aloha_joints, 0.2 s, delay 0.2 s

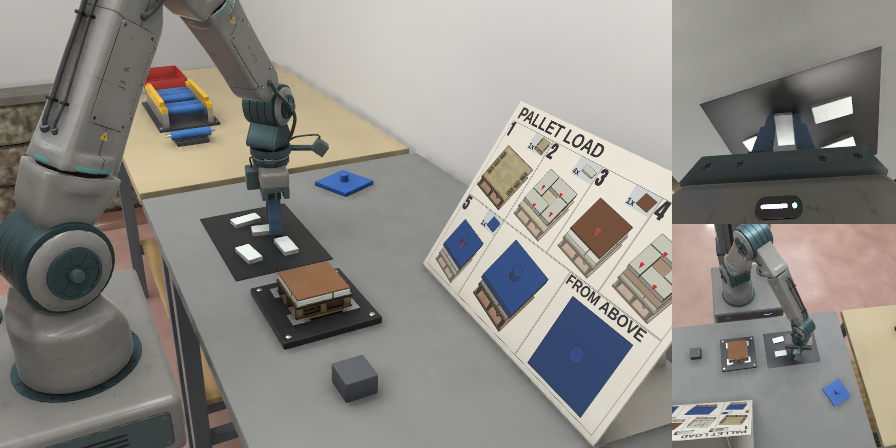R joints -20 23 14 120 -9 39 52, 420 223 17, -1 0 -100, -22 -98 0, 25. Torso joints 455. Base. Camera 88 -769 552, 37 81 -46, 91 -42 0
[-0.345, 0.399, 0.247, 2.089, -0.149, 0.676, 0.908, 0.23, 0.455, 0.000, 0.000, 0.000]

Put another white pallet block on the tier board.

[-0.305, 0.328, 0.262, 2.091, -0.122, 0.743, 0.844, 0.14, 0.455, 0.000, 0.000, 0.000]
